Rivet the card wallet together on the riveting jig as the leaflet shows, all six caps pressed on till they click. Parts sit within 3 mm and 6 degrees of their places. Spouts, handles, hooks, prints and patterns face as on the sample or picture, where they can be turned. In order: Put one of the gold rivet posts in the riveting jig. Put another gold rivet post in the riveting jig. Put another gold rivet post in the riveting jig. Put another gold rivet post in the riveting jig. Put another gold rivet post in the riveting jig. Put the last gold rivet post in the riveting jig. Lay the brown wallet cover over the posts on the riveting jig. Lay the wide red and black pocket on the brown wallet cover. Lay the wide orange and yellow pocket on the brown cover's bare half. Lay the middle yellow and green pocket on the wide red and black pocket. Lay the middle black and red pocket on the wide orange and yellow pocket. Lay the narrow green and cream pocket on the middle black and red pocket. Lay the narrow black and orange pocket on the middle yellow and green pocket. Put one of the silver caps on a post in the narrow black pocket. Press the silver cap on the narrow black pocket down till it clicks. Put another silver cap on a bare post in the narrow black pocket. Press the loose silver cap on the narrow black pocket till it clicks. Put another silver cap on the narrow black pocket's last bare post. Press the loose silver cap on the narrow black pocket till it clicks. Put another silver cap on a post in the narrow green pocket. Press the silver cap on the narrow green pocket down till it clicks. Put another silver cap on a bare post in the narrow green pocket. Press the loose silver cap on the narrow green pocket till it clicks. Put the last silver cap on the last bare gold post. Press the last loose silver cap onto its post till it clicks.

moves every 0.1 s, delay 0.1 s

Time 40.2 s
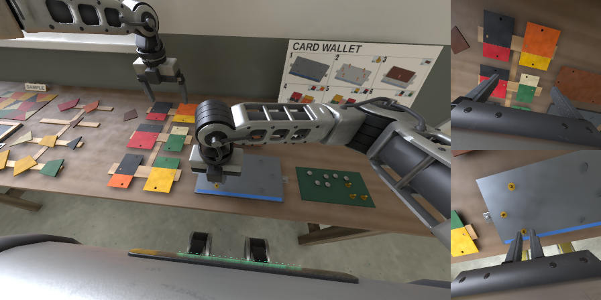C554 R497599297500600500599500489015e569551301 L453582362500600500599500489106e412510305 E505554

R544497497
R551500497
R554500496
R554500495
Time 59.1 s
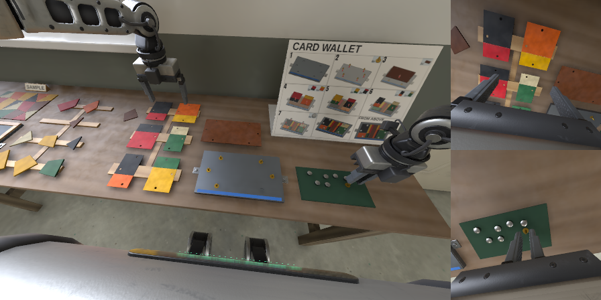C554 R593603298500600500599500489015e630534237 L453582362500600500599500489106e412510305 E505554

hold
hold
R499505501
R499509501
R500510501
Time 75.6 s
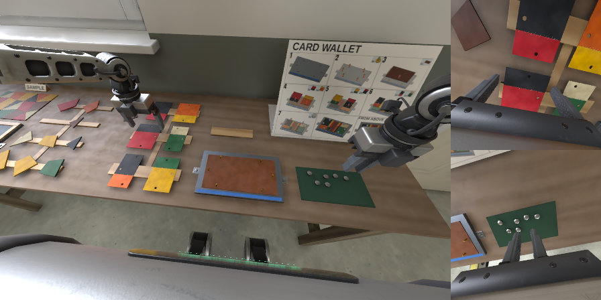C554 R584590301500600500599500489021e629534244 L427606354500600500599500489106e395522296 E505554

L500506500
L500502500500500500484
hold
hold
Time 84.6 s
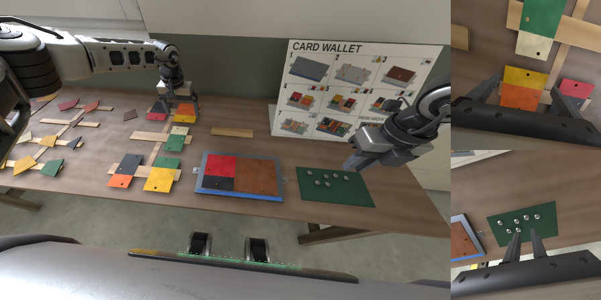C554 R584590301500600500599500489021e629534244 L458604370500600500401500511106e421528312 E505554

L502511498
L501510499
L500507500
L500502500500500500484
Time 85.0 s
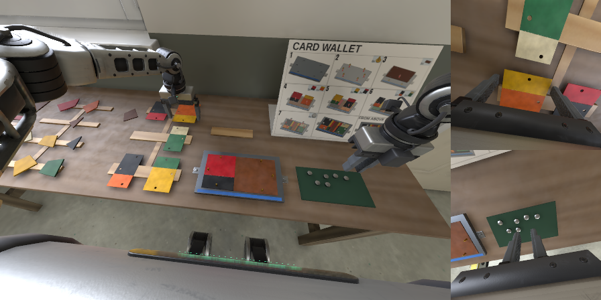C554 R584590301500600500599500489021e629534244 L459608370500600500401500511106e421530312 E505554

L500500500
hold
L500500500500500500495
L500499500
L500495500
L501489500
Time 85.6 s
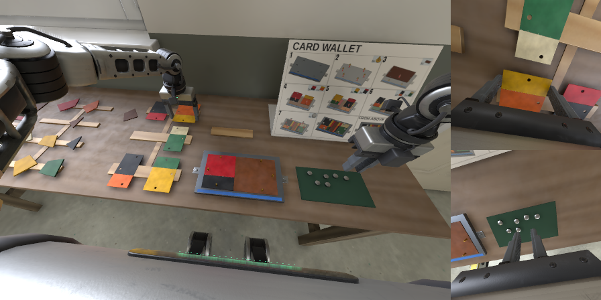C554 R584590301500600500599500489021e629534244 L459608370500600500401500511093e422531312 E505554

L503481498500498500500
L505476496500495500500e497482498
L511480490500490500500
L519488485500484500500
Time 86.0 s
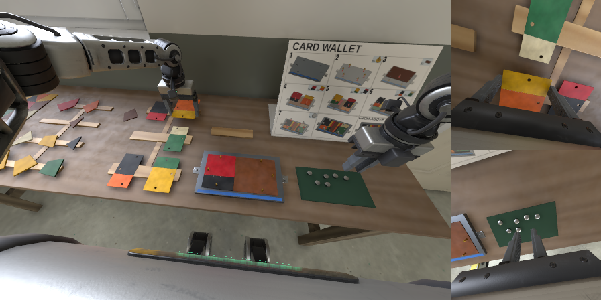C554 R584590301500600500599500489021e629534244 L460601369500600500400500507093e421526312 E505554

L524495481499476500500
L526498480499469500500
L525500480500465500500
L524500481500464500500
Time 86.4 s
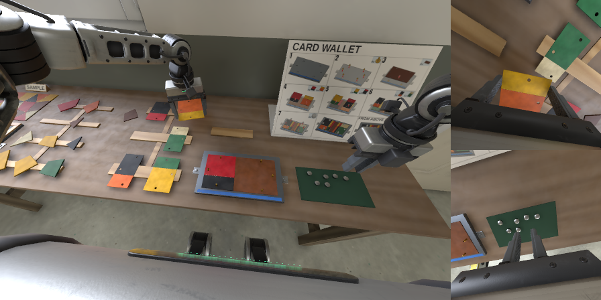C554 R584590301500600500599500489021e629535244 L470598361500600500404500472093e422522312 E505554

L523500481500463500500
L523500481500462500500e509491501
L523500481500462499500e512490502
L524500481500462500500e511492501
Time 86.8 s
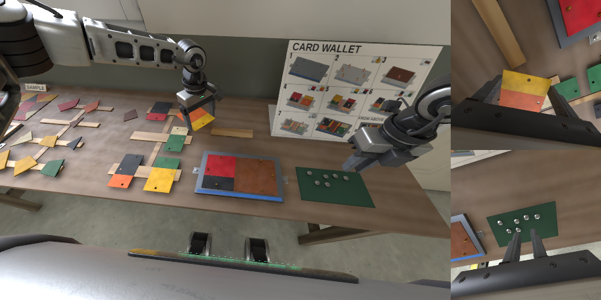C554 R584590301500600500599500489021e629535244 L480598352499600500434500425093e425519313 E505554

L523500481500463500500e513494502
L523500481500463500500
L523500481500462500500
L524500481500462500500
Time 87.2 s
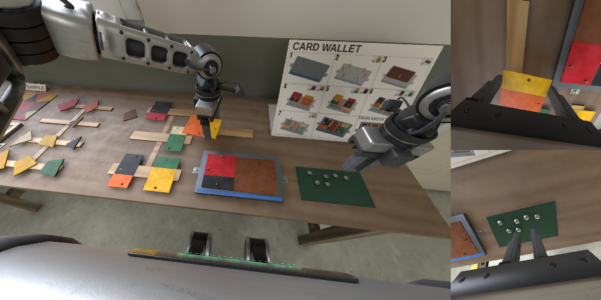C554 R584590301500600500599500489021e629534244 L491597344500600500485500401093e431515313 E505554

L523500482500463500500
L523500482500463500500
L523499481500462499500e522491500
L523500481500462500500
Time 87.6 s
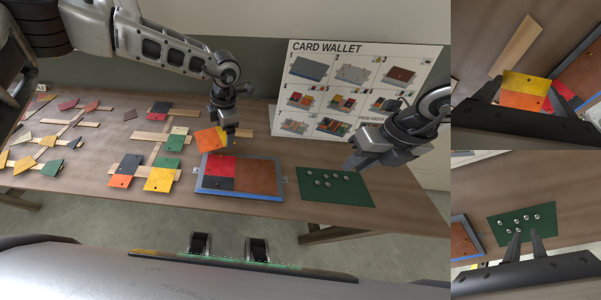C554 R584590301500600500599500489021e629534244 L501598336500600500541500409093e439513314 E505554

L523500481500463500500
L524500481500463500500
L526500480500463500500
L528500478500465500500
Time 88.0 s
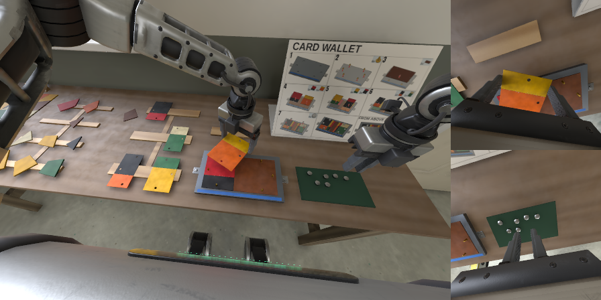C554 R584590301500600500599500489021e629534244 L512598327500600500584500445093e449509313 E505554

L528500477500472500500
L527500478500480500500
L523504482500489499500
L517509487500495499500
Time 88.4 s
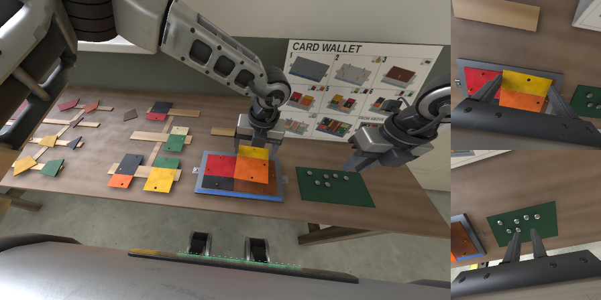C554 R584590301500600500599500489021e629534244 L524598317499600500599500485093e461507311 E505554

L509511493
L503511497
hold
L500502500
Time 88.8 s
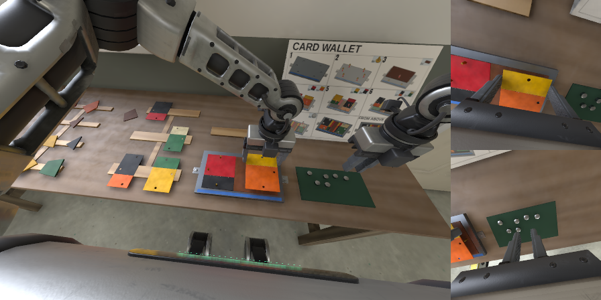C554 R584590301500600500599500489021e629534244 L529602313500600500599500489093e467510310 E505554

hold
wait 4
L500502500
L500505500
L500506500
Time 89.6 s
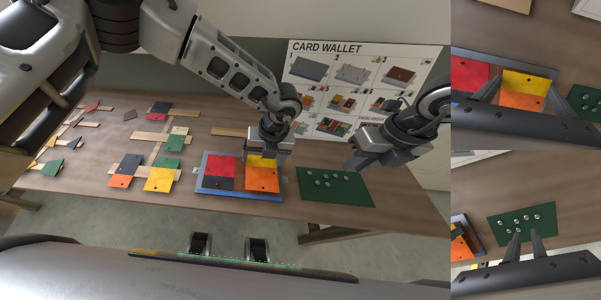C554 R584590301500600500599500489021e629534244 L529603313500600500599500489093e467510310 E505554

L500505500
L501505500
L501505500
L500503499
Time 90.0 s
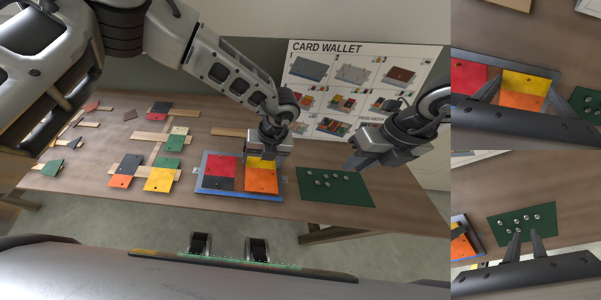C554 R584590301500600500599500489021e629534244 L529605314500600500599500489093e468512311 E505554

hold
L500500500
hold
hold
L500500500500500500510
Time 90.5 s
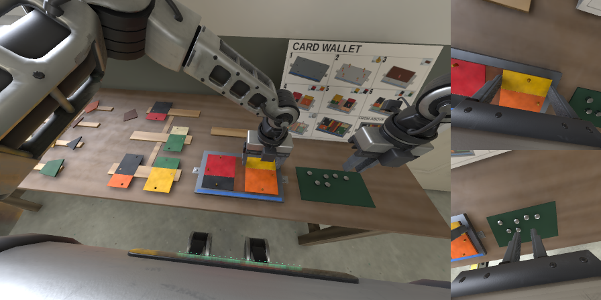C554 R584590301500600500599500489021e629534244 L529606313500600500599500489093e468512311 E505554

L500500500500500500509
hold
hold
L500499500
L500495500
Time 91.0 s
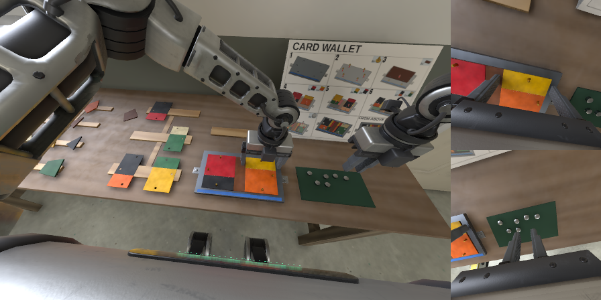C554 R584590301500600500599500489021e629534244 L529606313500600500599500489102e468512311 E505554

L499490500
L496484500
L492479500
L482483501
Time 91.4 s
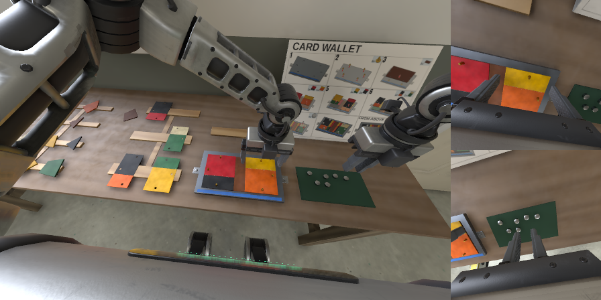C554 R584590301500600500599500489021e629534244 L528602313500600500599500489102e466510310 E505554

L472490501500500501489e477484500
L461496501e470485500
L454499501e462487500
L451500501
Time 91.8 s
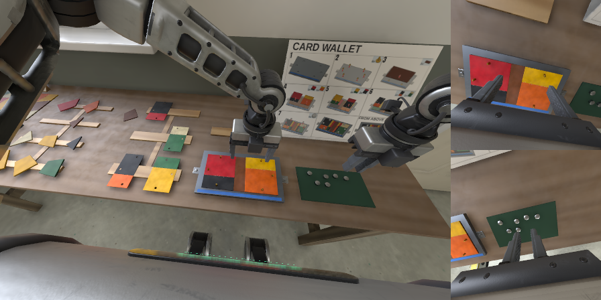C554 R584590301500600500599500489021e629535244 L516597314500600500599500489091e456503310 E505554

L450500501
L449500502
L450500501e447505494
L450500501e437518492
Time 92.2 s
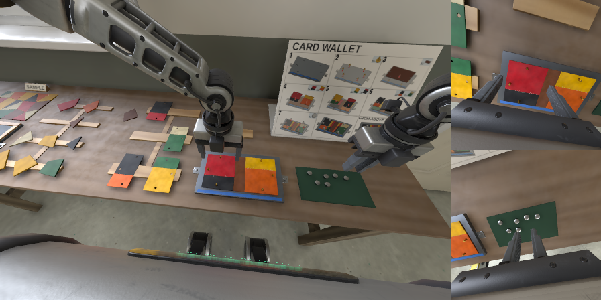C554 R584590301500600500599500489021e629534244 L494597314500600500599500489091e436499309 E505554

L449501501e436526487
L450501502500500500500e438527480
L451500502e444525474
L454501501e453519471
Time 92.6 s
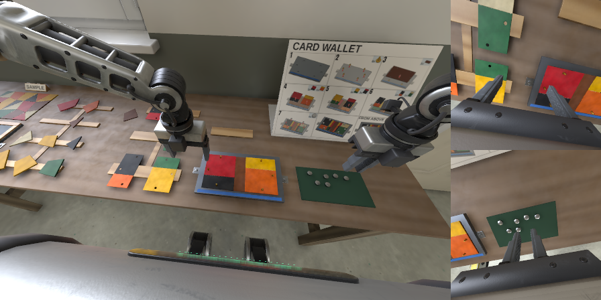C554 R584590301500600500599500489021e630534244 L472597315500600500599500489091e408509303 E505554

L460503501e465514473
L472508501e476516481
L482514501e487517490
L491515501e495512497
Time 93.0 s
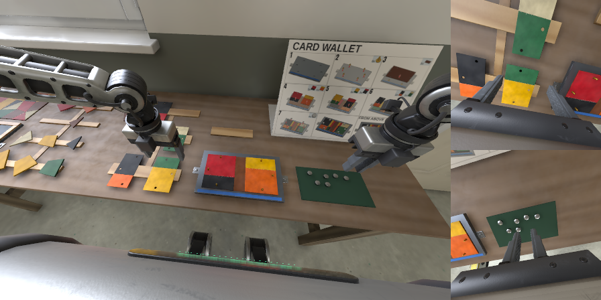C554 R584590301500600500599500489021e630534244 L455598315501600500599500489091e392517291 E505554

L497511500
L499506500
L500502500
hold
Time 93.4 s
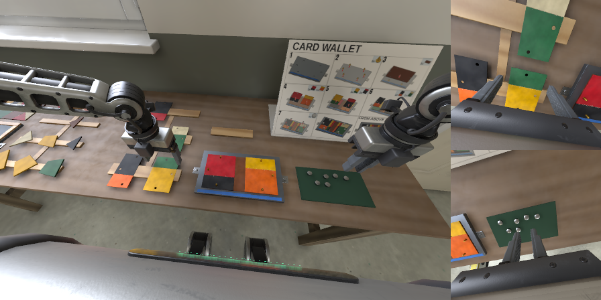C554 R584590301500600500599500489021e629534244 L452603315500600500599500489091e390520290 E505554

hold
hold
L501505499
L502510499
L502512499
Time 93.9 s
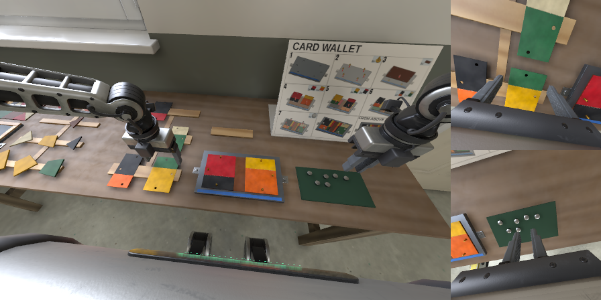C554 R584590301500600500599500489021e629534244 L452604315500600500599500489091e390521291 E505554

L501510499
L500506500
L500502500500500500484
hold
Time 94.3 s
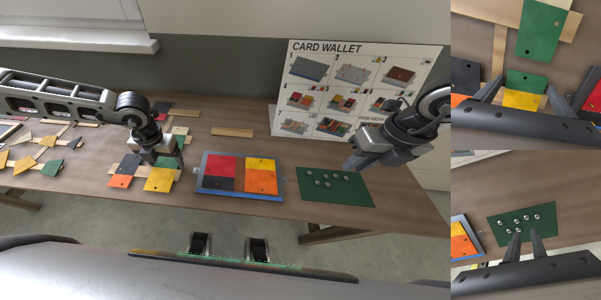C554 R584590301500600500599500489021e629534244 L453608315500600500599500489091e391522292 E505554

hold
hold
L500499500
L500495500500499500495
L500490500500500500500
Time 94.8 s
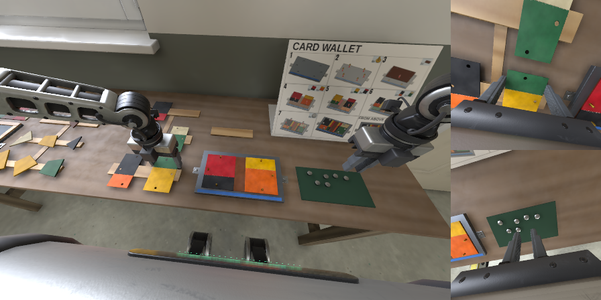C554 R584590301500600500599500489021e629534244 L453608315500600500599500489078e392522292 E505554

L502483500500506500500
L504478499500513500500
L509481497500522500500
L513487495500530500500e507490506
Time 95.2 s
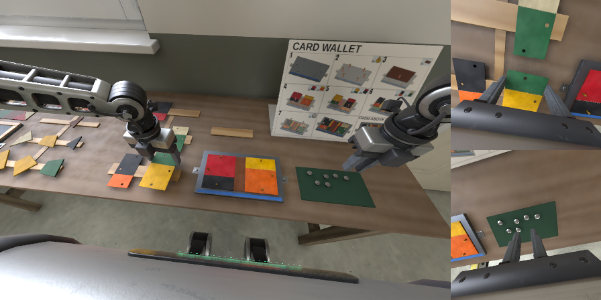C554 R584590301500600500599500489021e630534244 L454601315500600500598500480078e391520291 E505554

L515493494500535500500
L514497494499536500500
L514499495499536500500
L514499495500536500500
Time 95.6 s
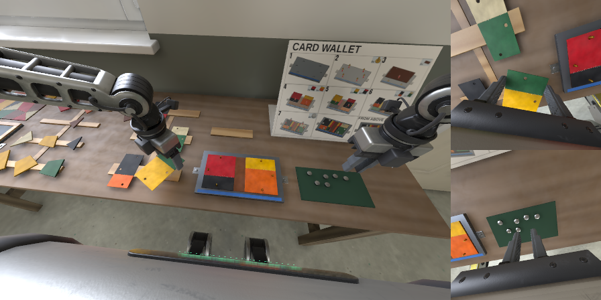C554 R584590301500600500599500489021e629535244 L460598312500600500571500430078e396517296 E505554

L514500495500536500500e513496510
L514501495500537500500e513495510
L514500495500537500500e512497509
L514500494500536499500e512498508
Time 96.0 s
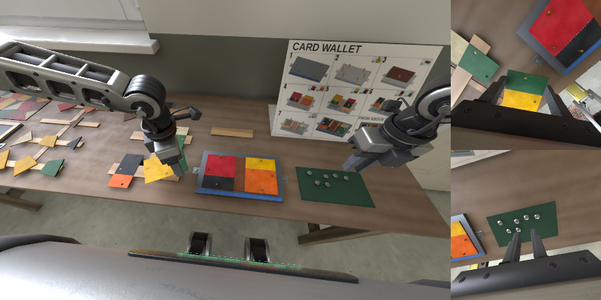C554 R584590301500600500599500489021e629534244 L466598310500600500530500404078e400516299 E505554

L514500494500536499500
L514500495500536500500
L514500495500536500500
L515500495500537500500
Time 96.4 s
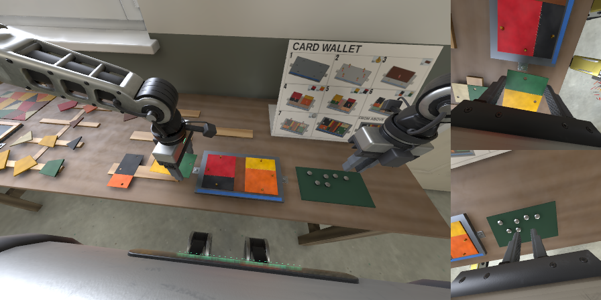C554 R584590301500600500599500489021e629534244 L473598307500600500468500405078e407515304 E505554

L514500495500537500500
L514500495500536500500e516496508
L514500494500536500500
L514500494500536500500
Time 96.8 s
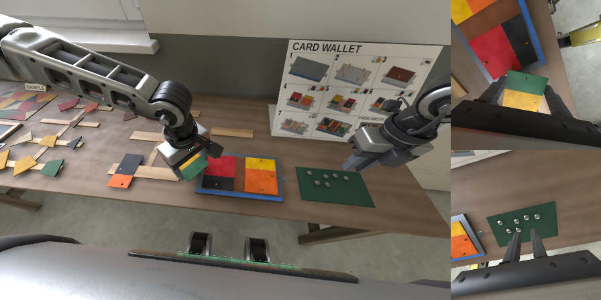C554 R584590301500600500599500489021e629534244 L478598305500600500427500432078e412515306 E505554

L515500495500537500500
L516499495500536500500
L517500493500532500500
L518501493500527500500
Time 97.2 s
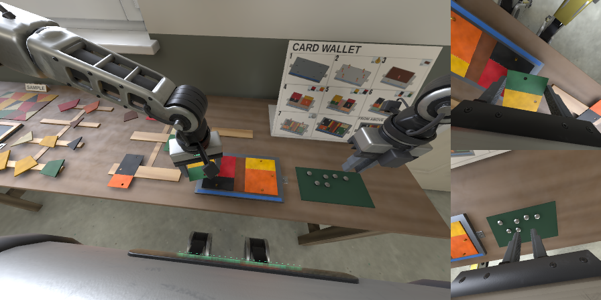C554 R582587296500600500599500489021e627531240 L483594299500600500402500481078e417511305 E505554

L518505493500517500500e520501507
L516509494500508499500e521503505
L509511497500503499500
L503510499500501500500
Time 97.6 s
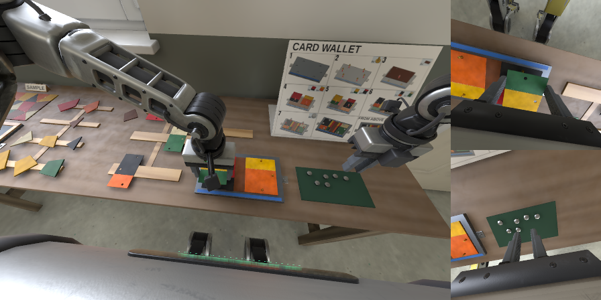C554 R584590301500600500599500489021e629535244 L493600300500600500400500510078e428516313 E505554

L501506499
L500502500
hold
hold
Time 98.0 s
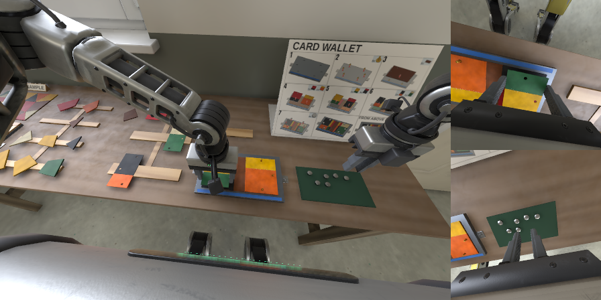C554 R584590301500600500599500489021e629534244 L494602300500600500401500511078e430517313 E505554

hold
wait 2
L500502500
L500505500
L500506499
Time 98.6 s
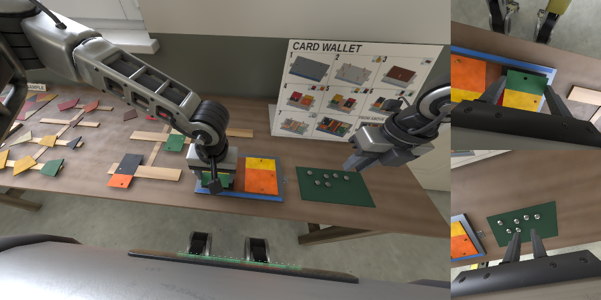C554 R584590301500600500599500489021e629534244 L494603300500600500401500511078e430517313 E505554

L500504500
L500504500
L500505500
hold
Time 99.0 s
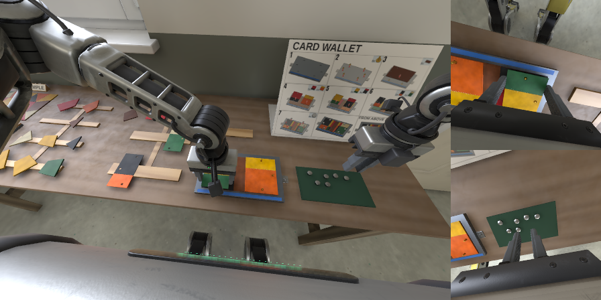C554 R584590301500600500599500489021e629534244 L494605299500600500401500511078e430519314 E505554

hold
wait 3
L500500500500500500510
L500500500500500500509
hold
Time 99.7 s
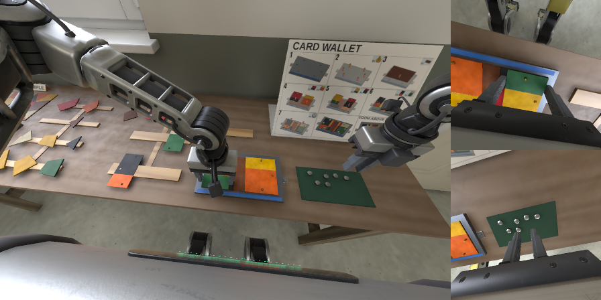C554 R584590301500600500599500489021e629534244 L494606300500600500401500511088e430519314 E505554

hold
L500497500500500500503
L500493500
L498487501
L496481504
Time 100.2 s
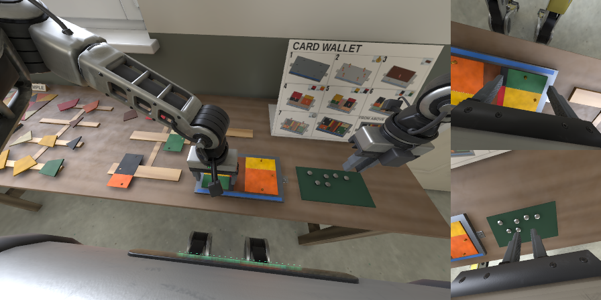C554 R584590301500600500599500489021e629534244 L494604300500600500401500511091e430518314 E505554

L491482510
L485488517
L478494525
L472498532
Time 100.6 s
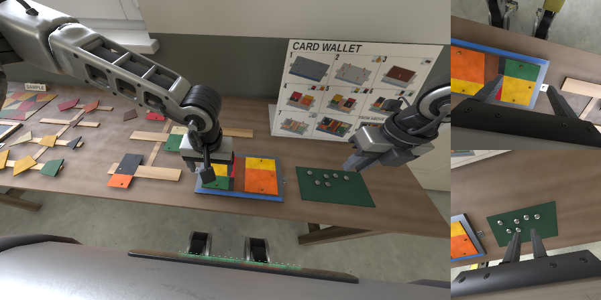C554 R584590301500600500599500489021e629534244 L490597304500600500401500511091e423514311 E505554

L468500536
L467500537e473500487
L467500537
L467500538
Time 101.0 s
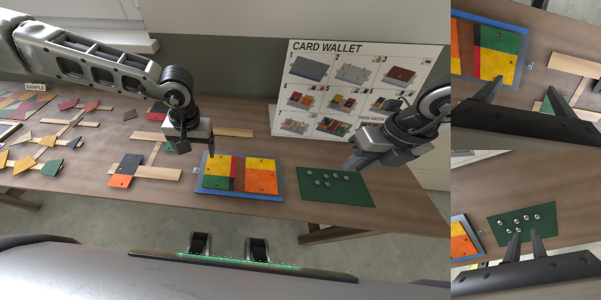C554 R584590301500600500599500489021e630534244 L476597319500600500401500510091e410515306 E505554

L466501538
L466501537
L467500537
L468500538
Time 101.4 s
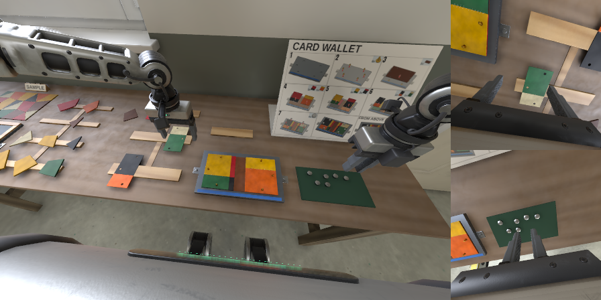C554 R584590301500600500599500489021e630534244 L461597336500600500401500510091e403517301 E505554

L467500538
L467500537e502502502
L467500538
L467499538
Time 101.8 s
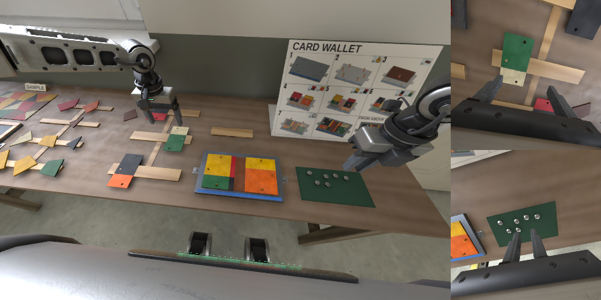C554 R584590301500600500599500489021e629534244 L446597352500600500401500510091e401519301 E505554

L469500535
L472501532
L478505526
L485512517
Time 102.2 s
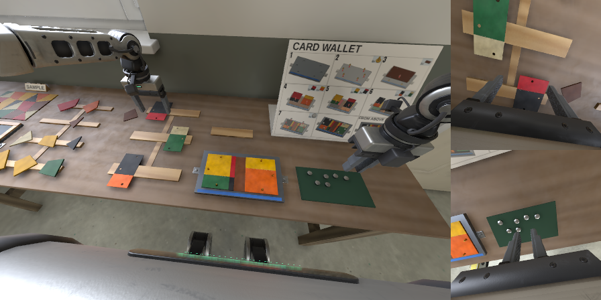C554 R584590301500600500599500489021e630534244 L433597368500600500401500511091e406523304 E505554

L491515510
L496513505
L499508501
L500504500
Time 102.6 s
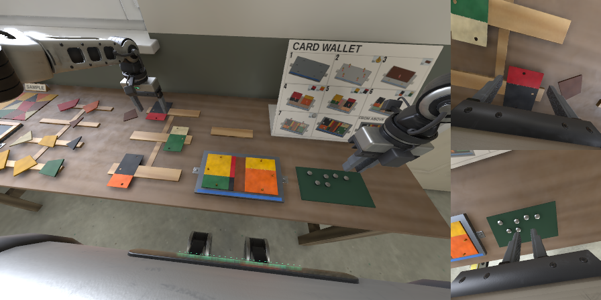C554 R584590301500600500599500489021e629534244 L428602373500600500401500511091e409528306 E505554

hold
hold
L500500500500501500500
hold
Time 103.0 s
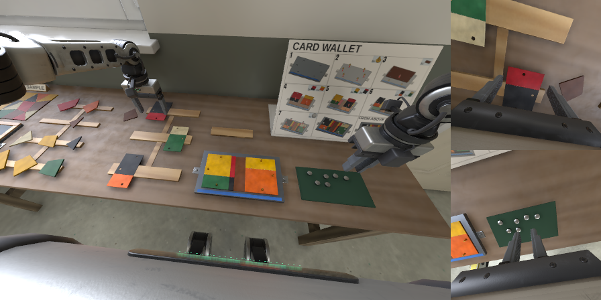C554 R584590301500600500599500489021e629534244 L428603373500600500401500511091e409528307 E505554

hold
L502505499
L503509499
L502511499
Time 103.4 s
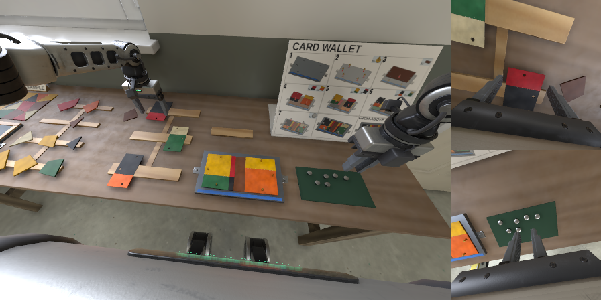C554 R584590301500600500599500489021e629534244 L429605373500600500401500511091e410529307 E505554

L501510500
L500506500
L500502500500500500484
hold
